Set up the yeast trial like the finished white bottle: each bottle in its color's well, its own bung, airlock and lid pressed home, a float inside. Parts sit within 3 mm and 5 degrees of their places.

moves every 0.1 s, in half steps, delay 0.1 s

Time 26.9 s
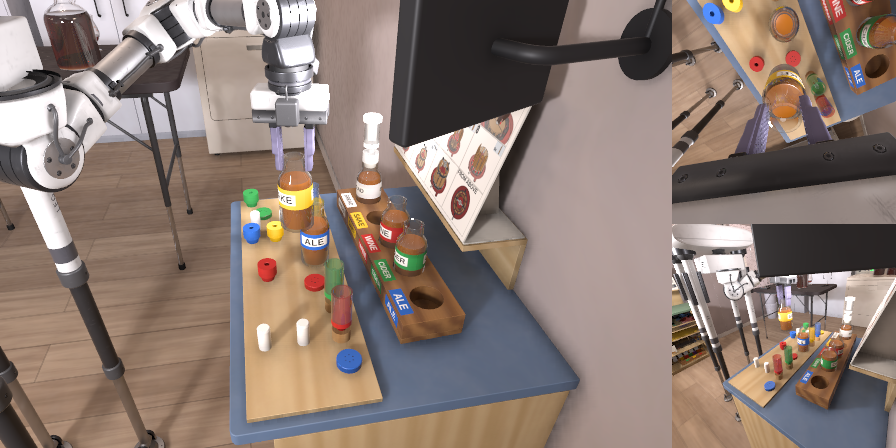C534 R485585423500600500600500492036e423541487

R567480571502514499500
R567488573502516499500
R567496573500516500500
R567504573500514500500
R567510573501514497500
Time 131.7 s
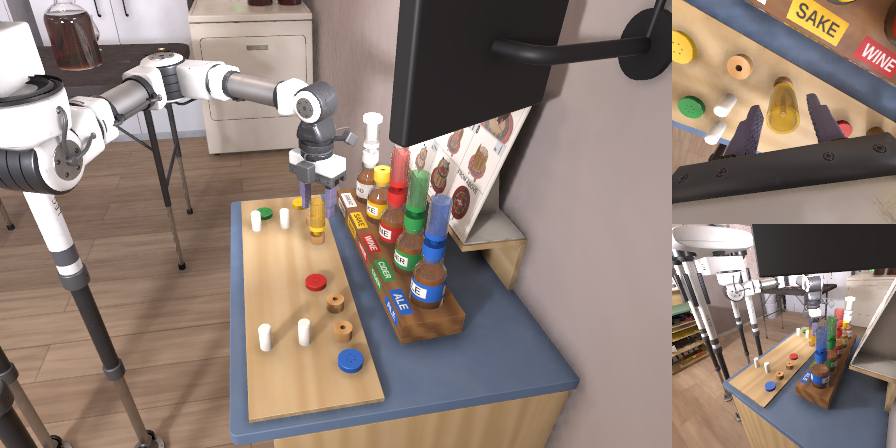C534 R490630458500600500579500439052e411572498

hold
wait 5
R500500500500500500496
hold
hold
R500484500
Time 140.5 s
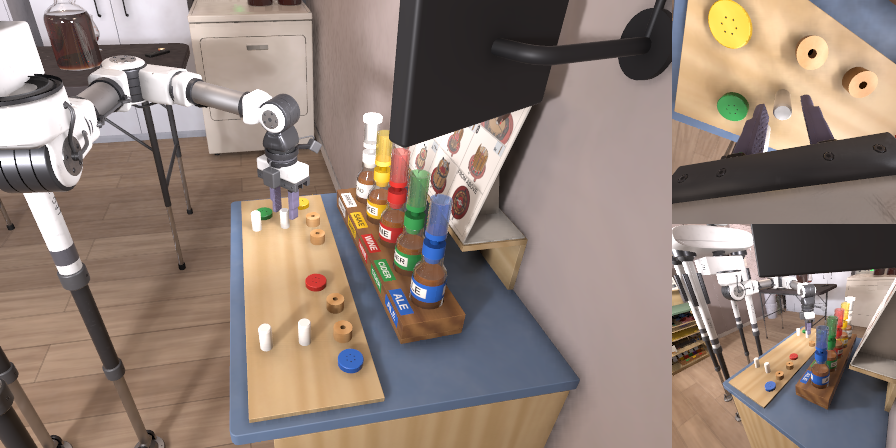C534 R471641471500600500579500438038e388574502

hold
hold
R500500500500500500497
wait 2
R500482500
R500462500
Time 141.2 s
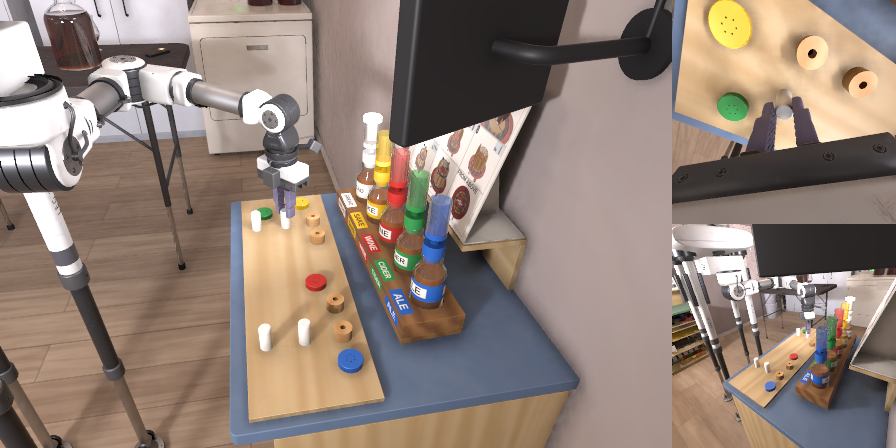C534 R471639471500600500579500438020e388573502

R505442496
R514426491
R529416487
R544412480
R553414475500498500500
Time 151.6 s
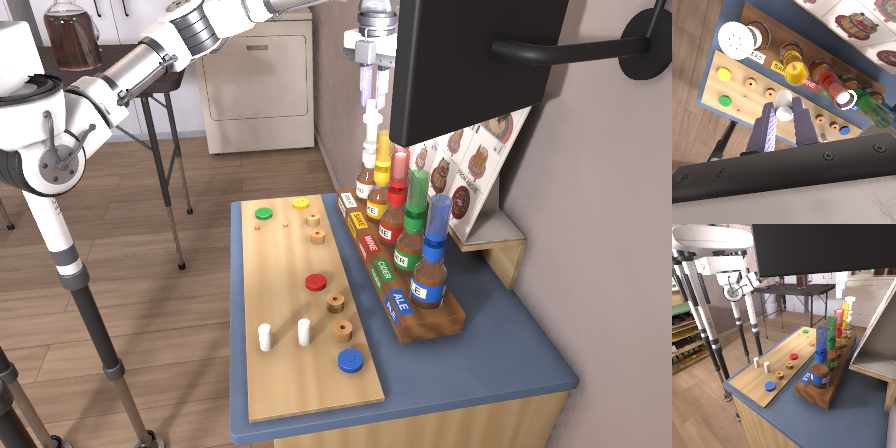C534 R521575468500600500581500441020e438543478

R520514502
hold
hold
hold
R501510502499500498500
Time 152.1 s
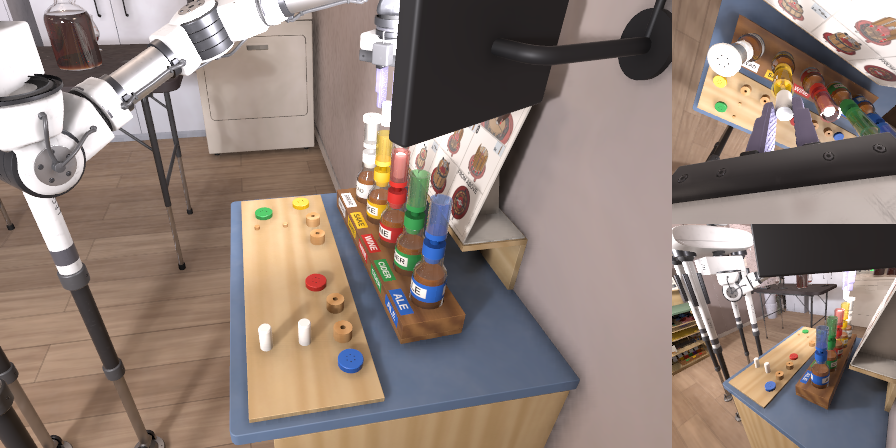C534 R525577468500600500582500442020e440544477

R499520504
R499526504
R501528502
R500530500
R500532500
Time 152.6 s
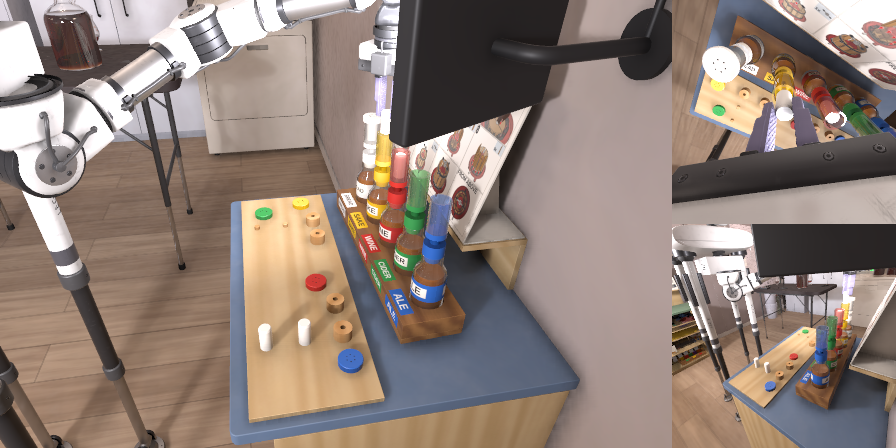C534 R525583468500600500581500442020e438547479

R500534500
R500532500
R500518500
R500506500
hold
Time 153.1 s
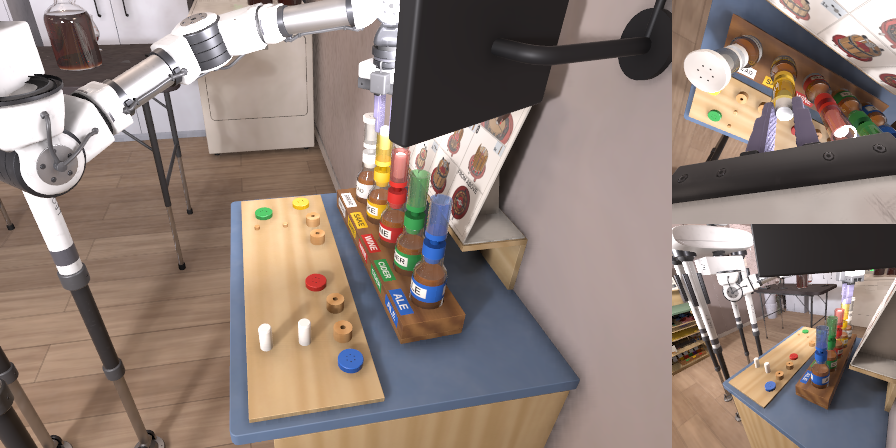C534 R524590468501600500582500442020e438550481

hold
R502502499500500500511
hold
R500502500
hold
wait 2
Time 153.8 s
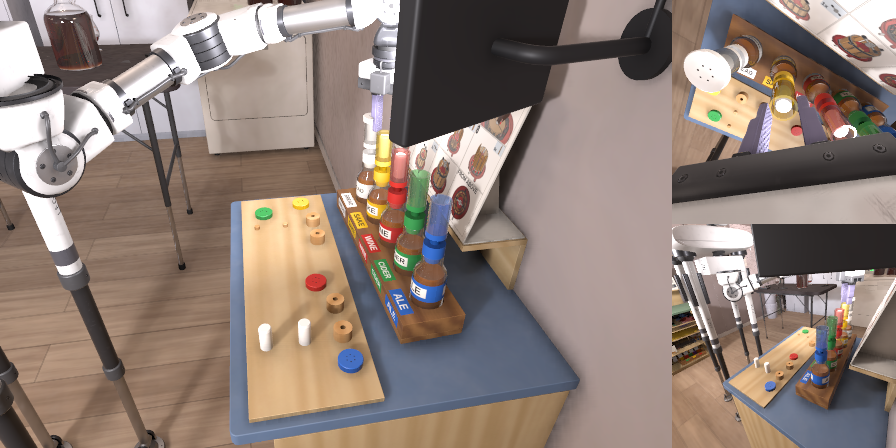C534 R525590468501600500582500442031e438550481

hold
hold
hold
R492484488
R483468472501500502508
R469476447
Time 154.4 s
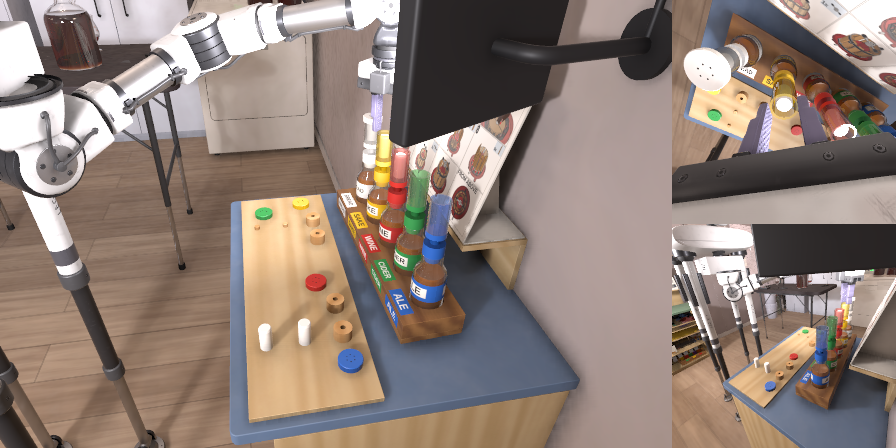C534 R524589467500600500582500442031e437549481

R456498428500502500500
R447520418
R446530414
R446538414
R448542416498502501500
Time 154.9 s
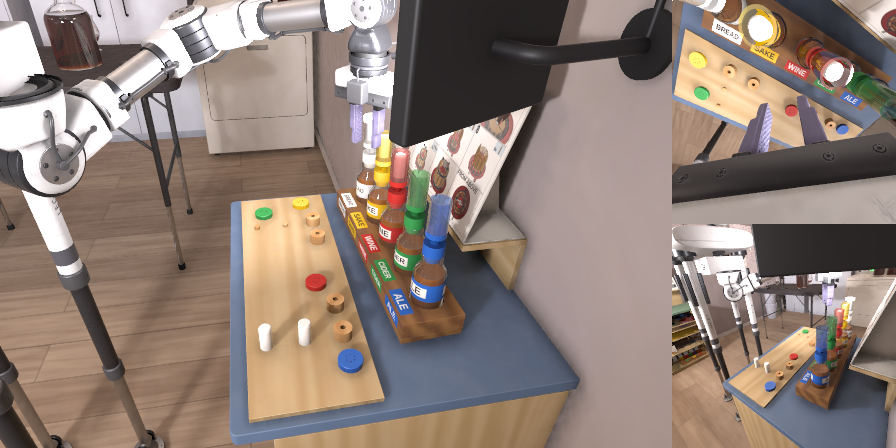C534 R511590446500600501581500441039e431548484

R449544418
R449544418
R449544418500502500500
R449546420
R449548420
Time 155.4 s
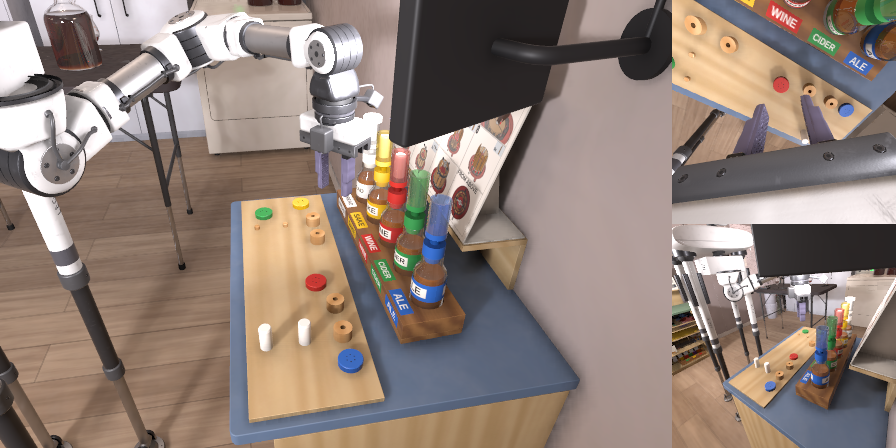C534 R497602423501600501580500440039e433550485

R451550419499502503500
R451550419
R449550420
R450550421
R452554423
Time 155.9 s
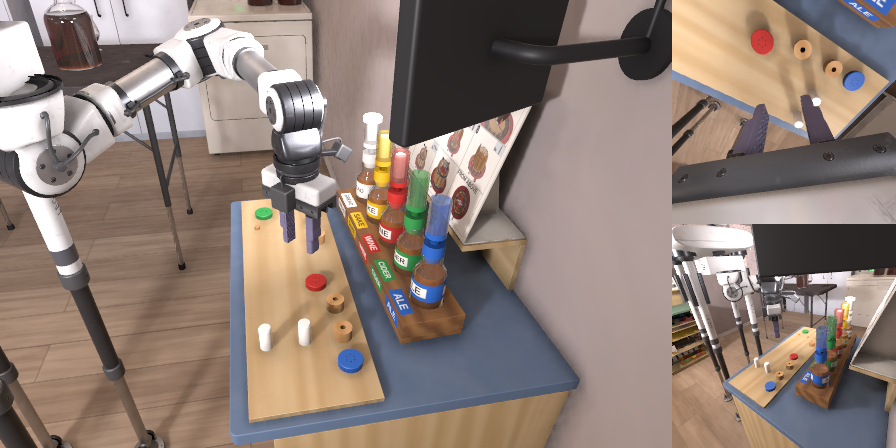C534 R483616401500600501580501439039e442553479

R455558424500502500500
R456560428
R467558448
R480550469
R491528486
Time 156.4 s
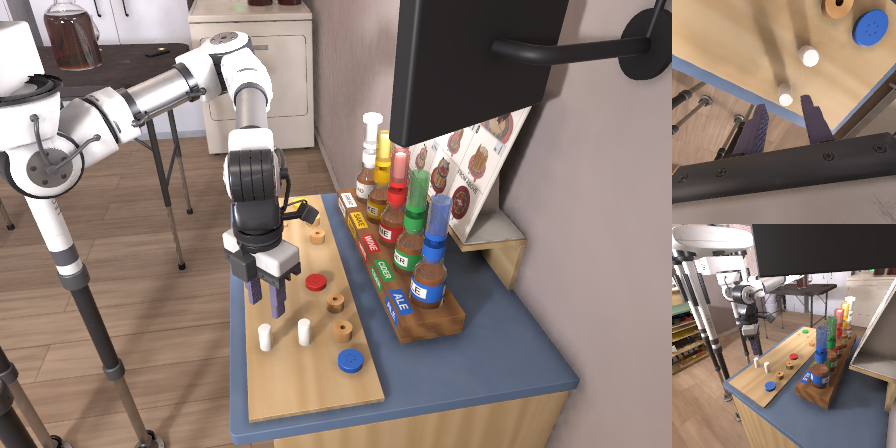C534 R472631384500600501579501439039e454558469

R498508494
hold
hold
R504516505
R505530509497500499500
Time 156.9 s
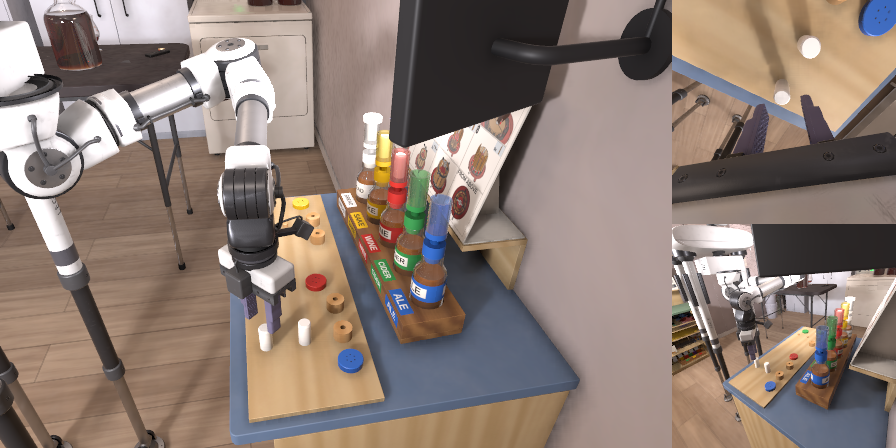C534 R471635383499600500579501439039e455559468

R504532507
R501526504
R500516500
hold
hold
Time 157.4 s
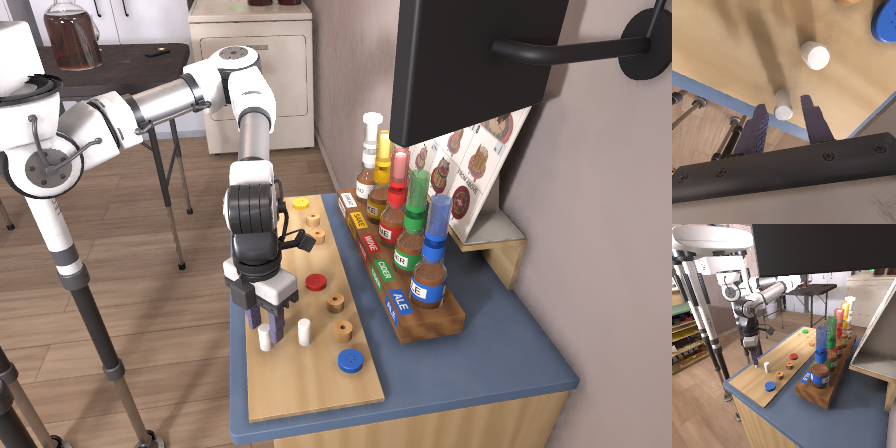C534 R472641384500600499579500439039e454562469

R500500500502500499478
hold
hold
hold
hold
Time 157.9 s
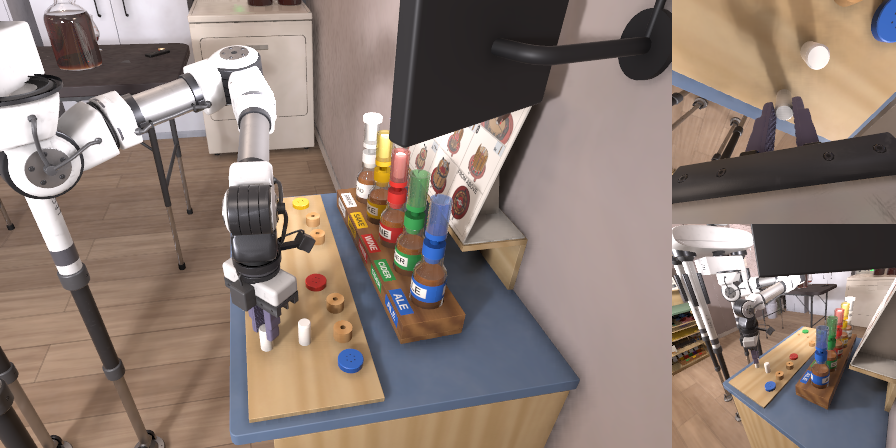C534 R472641384500600500579500439020e455562469

hold
R500482500
R503464501
R509446508
R519434513
R534424523
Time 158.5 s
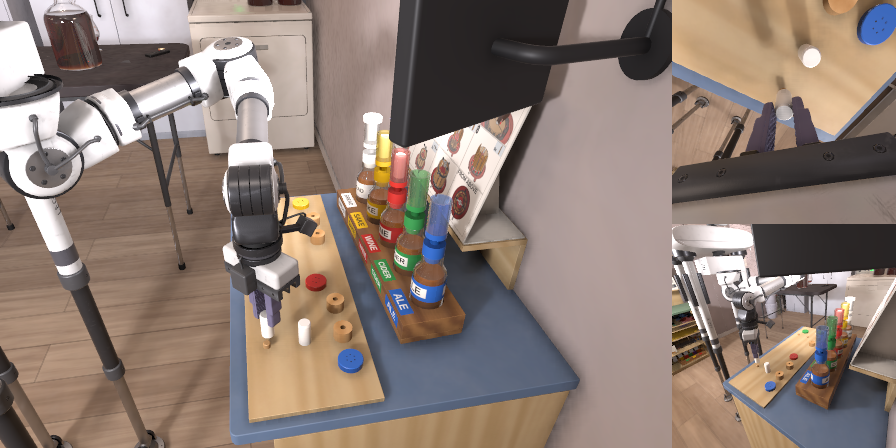C534 R474630385500600500579500439020e452556470

R548422531
R556426537
R561430539500498500500
R563432541
R563434541500498500500
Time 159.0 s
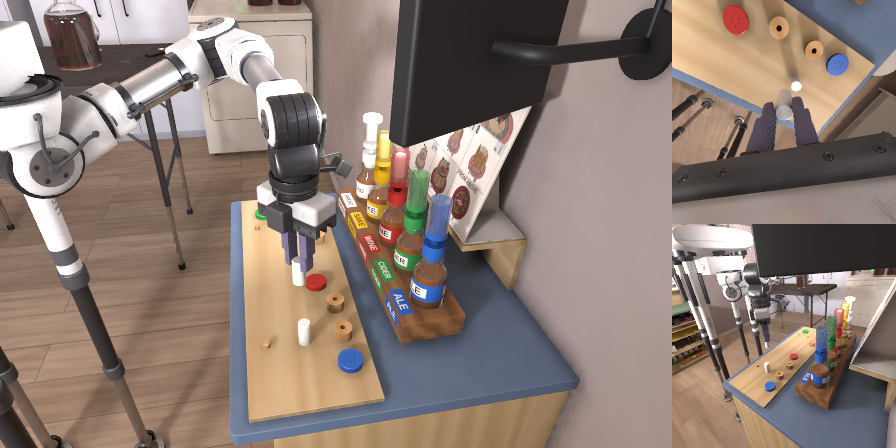C534 R489610395500600500580500439020e447549473

R566438542
R568440543
R568440543500498500500
R568440543
R568442543
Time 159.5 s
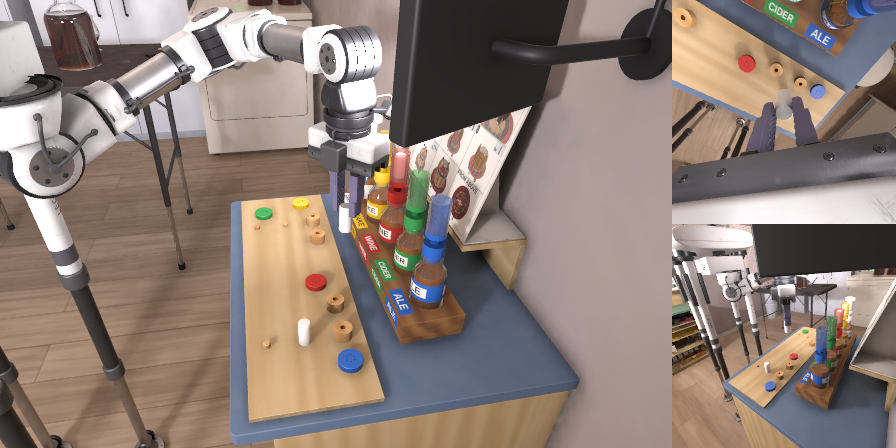C534 R508593407500600499580500441020e447545471

R569444545
R569446545500498500500
R569448545
R571452547
R568460543501498497500
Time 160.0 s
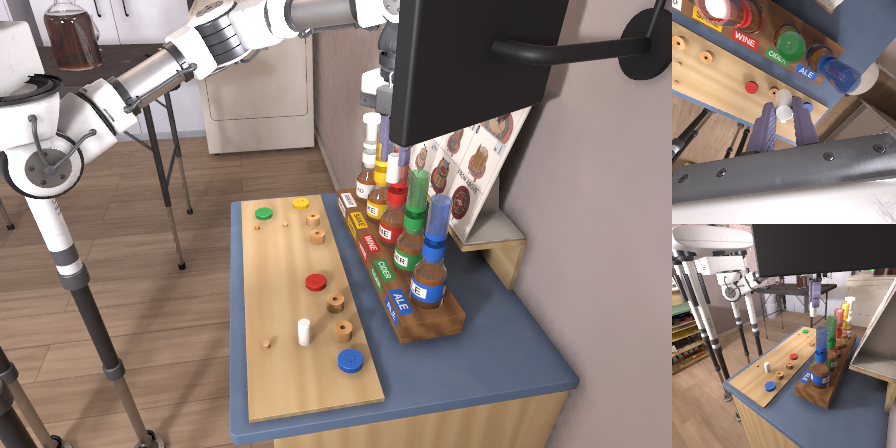C534 R525579419499600499581500441020e451543465

R555484533
R537506524
R519512513
hold
hold
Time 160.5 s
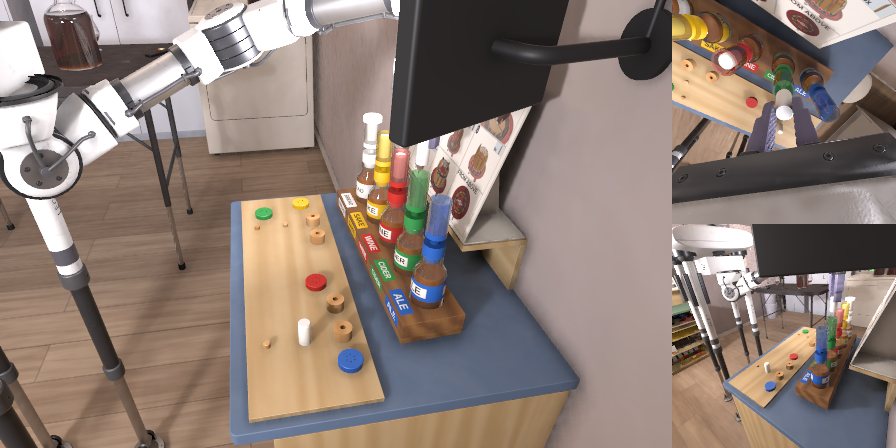C534 R536577426500600500581500442020e456543458

hold
R499510498
R497518499
R497524499
R498526501
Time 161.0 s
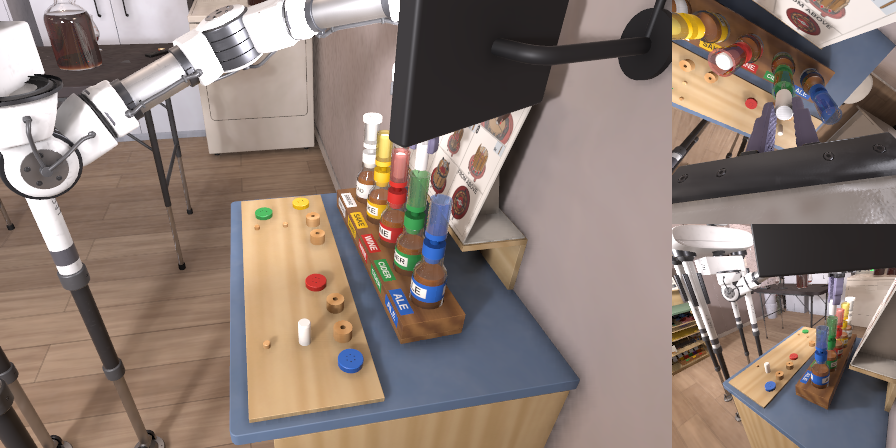C534 R535580425500600500581500442020e456544460

R500532500
R500534500
R502536499
R502532499
R500520500
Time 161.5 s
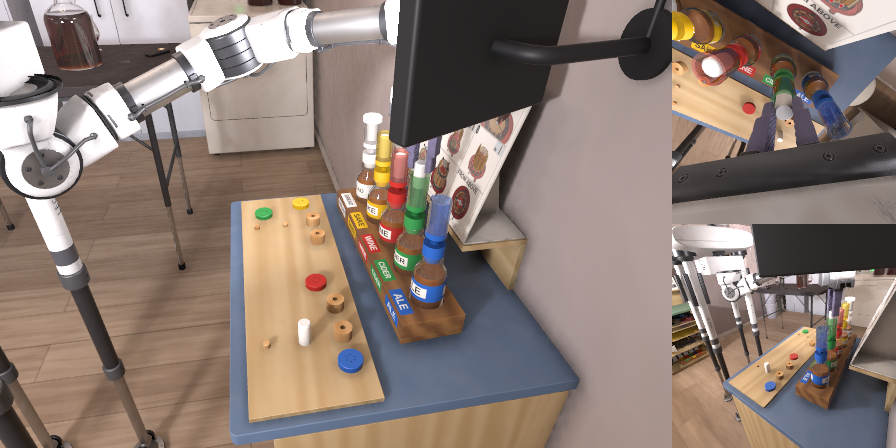C534 R535589425500600500581500442020e456548462

hold
hold
R500502500501500502511
hold
hold
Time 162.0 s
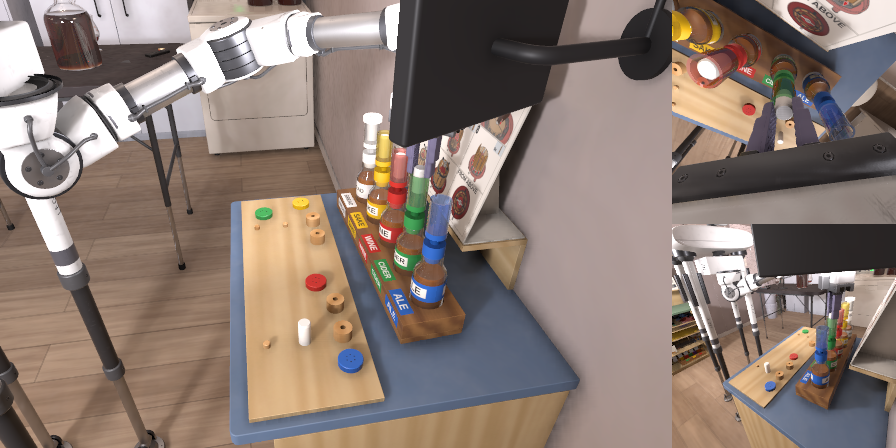C534 R535590425500600500581500442020e456548462

hold
hold
hold
hold
hold
R494482494498496501500
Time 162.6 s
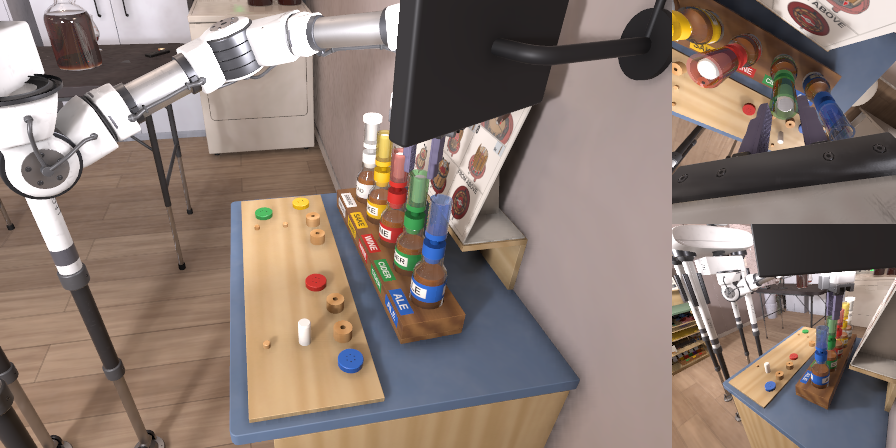C534 R535590425500600500581500442031e456548462

R484466488495490504508
R470472478489484506500
R461492468486478509500
R457512463484474509500
R454522460482472508500
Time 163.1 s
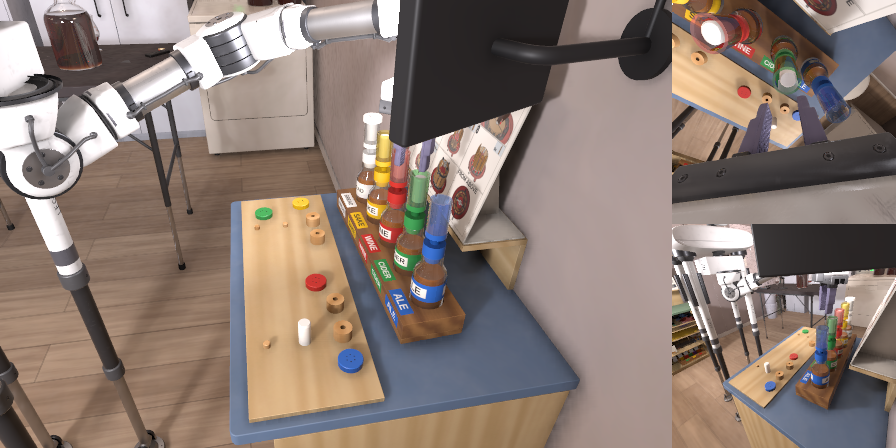C534 R528585420495600491589500454039e453548465

R452530461482470508500
R452532461482472508500
R453536458479472507500
R453540458478472505500e465526542
R454542460480472504500e465528541
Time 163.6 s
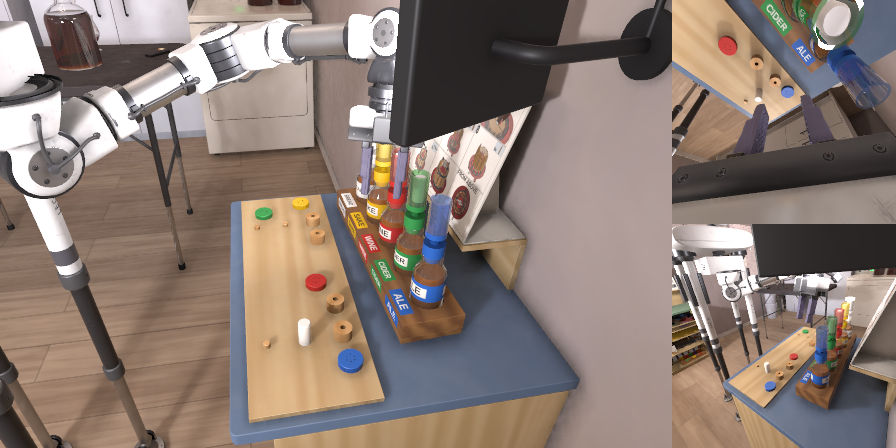C534 R515594408494596472598500480039e446555476

R454542460480472502500
R454544462480472502500
R454546462479472500500
R454548462479470498500
R454552462480472498500
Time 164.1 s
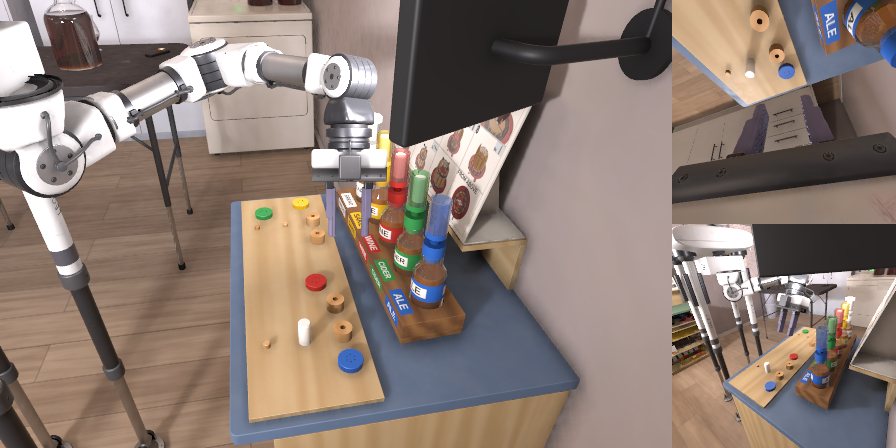C534 R502606397504589454600500507039e435565487

R454558462480472498500
R454562462480472496500
R458568465482474495500
R463572470486478496500
R475566481491486497500
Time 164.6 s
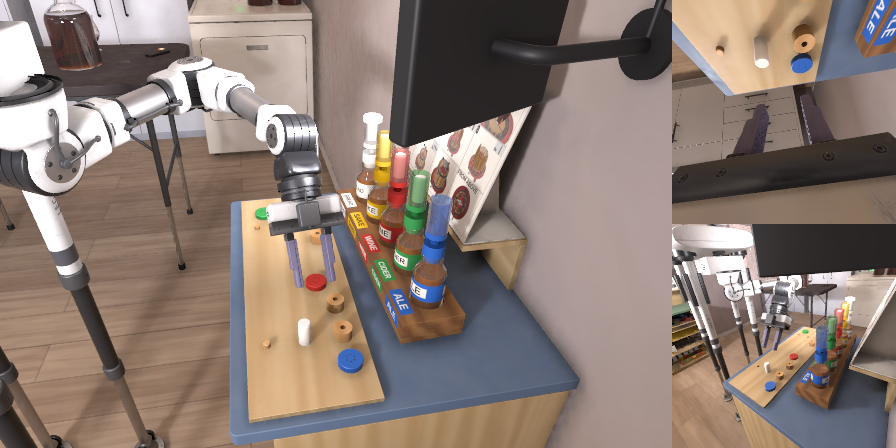C534 R490623387520579442595500532039e425575493

R486552490495492497500
R494530495
hold
hold
hold
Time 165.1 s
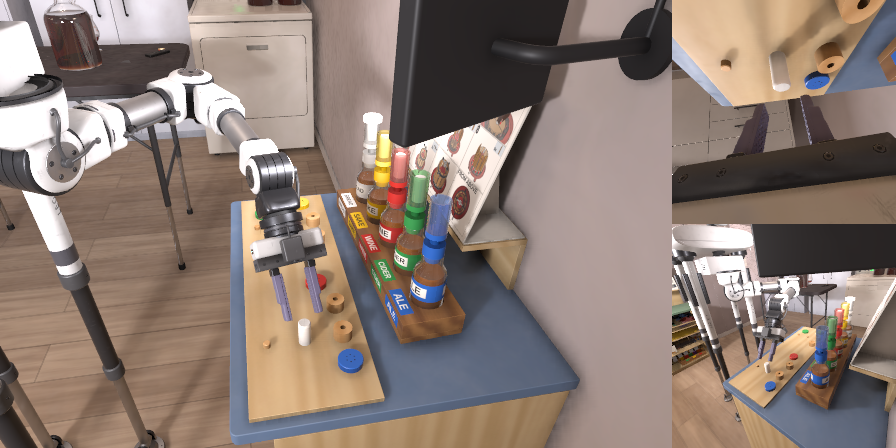C534 R487632384524577441593500538039e424578493

hold
R505520503
R508536504
R504538501
R500528500
R498516501
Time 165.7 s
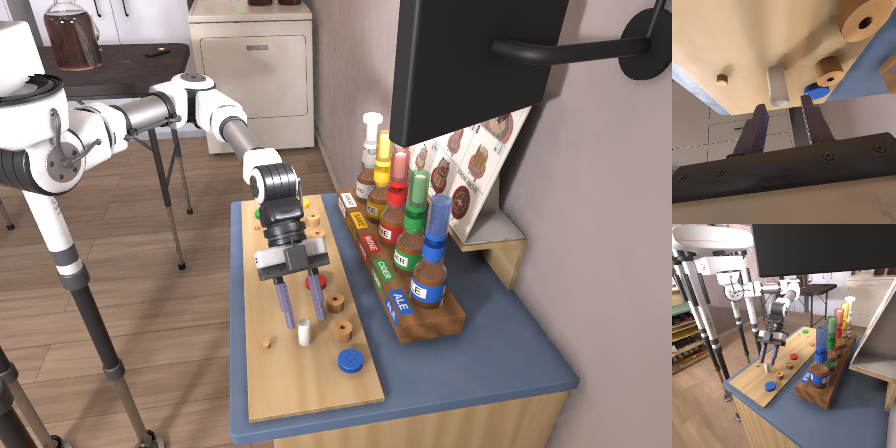C534 R488639384524577440593500537039e425582493

hold
hold
R500500500500500500479
hold
hold
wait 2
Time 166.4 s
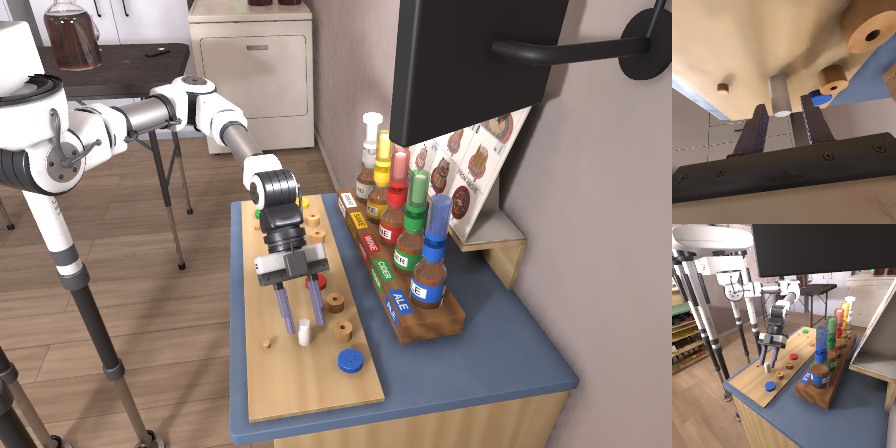C534 R488640385524577441593500537026e425582493

hold
R500500500500500500497
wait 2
R500482500
R500464500
R503442501
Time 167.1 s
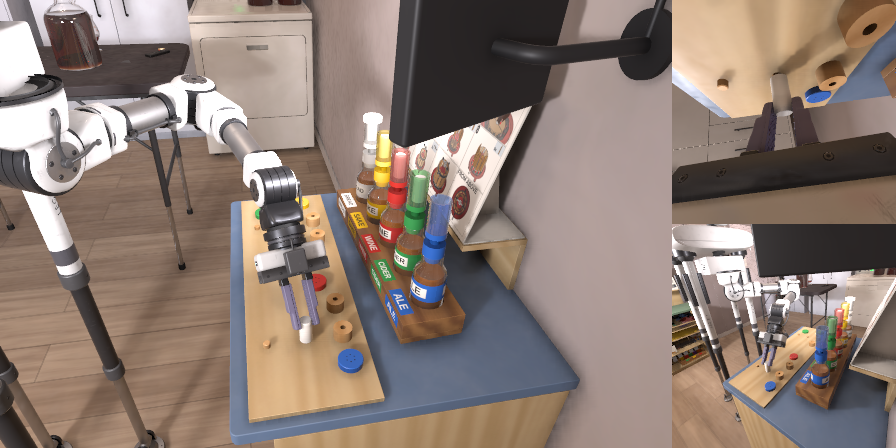C534 R488636385524577441593500538020e424580493

R507426502498500501500
R516412503
R525406507
R535404510
R544408513500498500500
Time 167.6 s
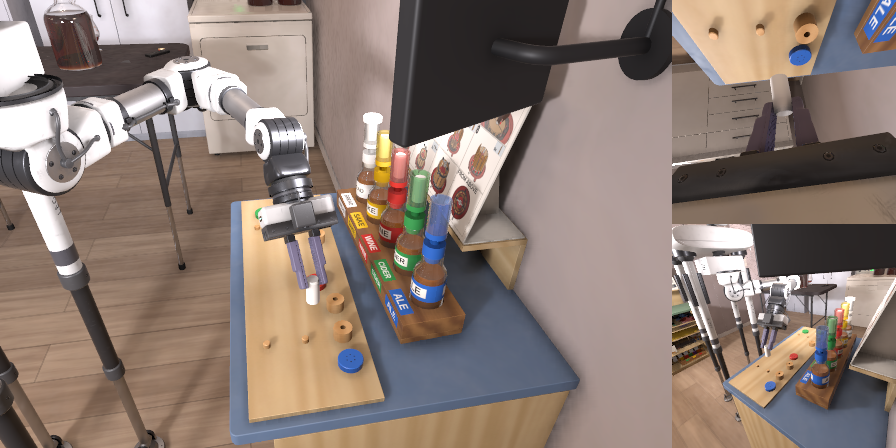C534 R494613387524576440593500538020e425570493

R552414517
R559420519
R565426521498498501500
R570432524
R575436525500498500500
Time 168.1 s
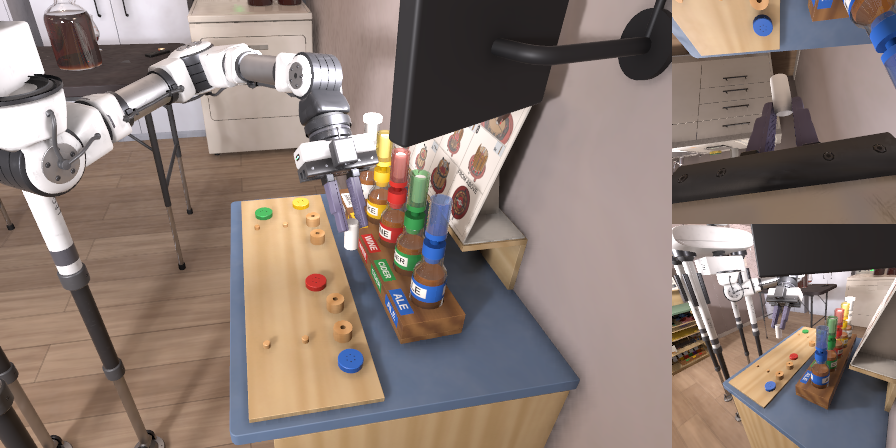C534 R510591392525576440592501539020e433563488

R577438524
R579440525500498500500
R579444525
R579452525499496498500
R575462525
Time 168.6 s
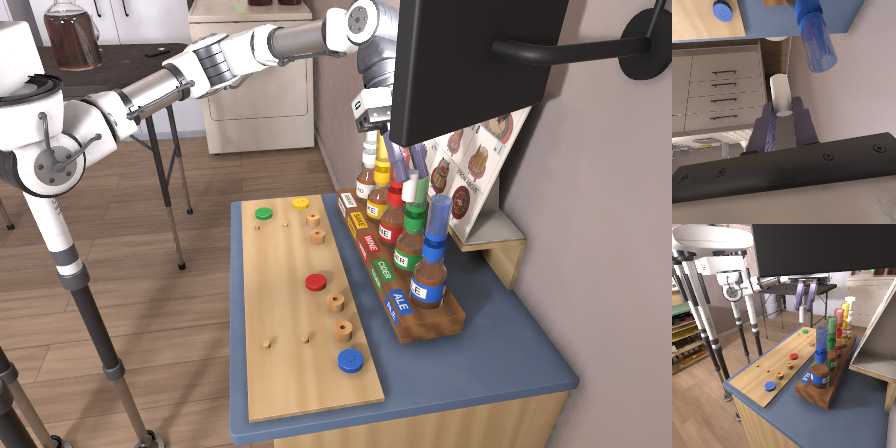C534 R532576400526577441591501541020e444557478

R559486521
R540510513
R521514506
R507506502
hold
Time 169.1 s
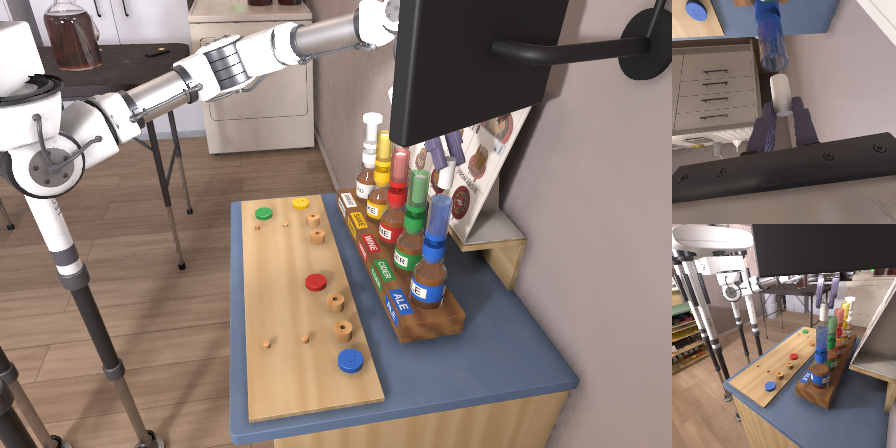C534 R542575403527576441591500542020e449558474

hold
R496510499
R492518501
R494524500
R498526501
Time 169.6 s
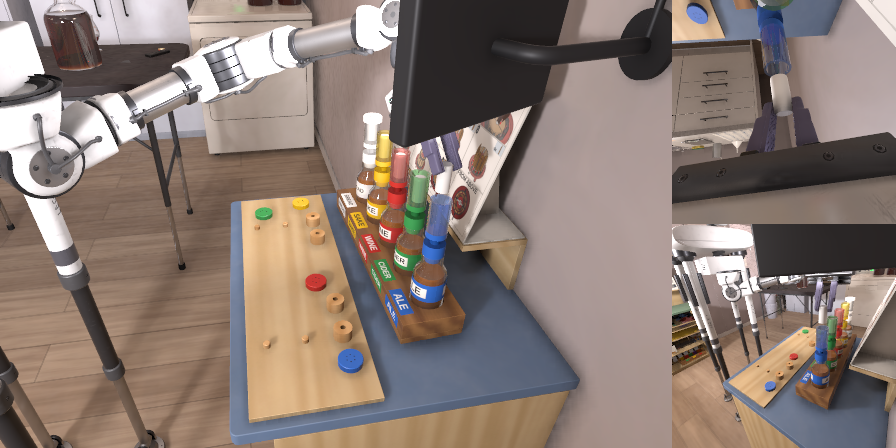C534 R541578403527576441591500542020e449559475

R501532502
R501536502
R500536500
R499532498
R500520500
